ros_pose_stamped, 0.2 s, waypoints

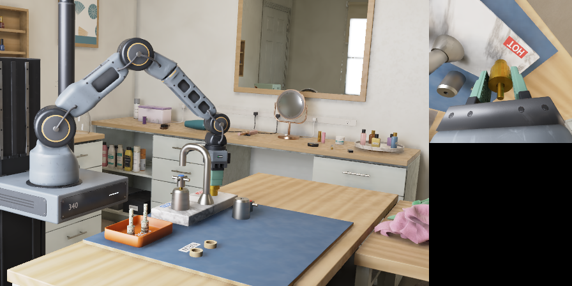R 387 377 92, 0 0 -100, -74 68 -1, 39. Base. Camera 1169 -1075 470, -47 87 -15, 87 48 5
pose: {position: {x: 0.3868, y: 0.3773, z: 0.0919}, orientation: {x: -0.401, y: 0.916, z: -0.003, w: 0.001}}
gripper: {position: 0.0390}
base: {forward: 0.0000, left: 0.0000, turn_left: 0.000}

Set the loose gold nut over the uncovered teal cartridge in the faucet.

pose: {position: {x: 0.3866, y: 0.3776, z: 0.0863}, orientation: {x: -0.401, y: 0.916, z: -0.003, w: 0.002}}
gripper: {position: 0.0294}
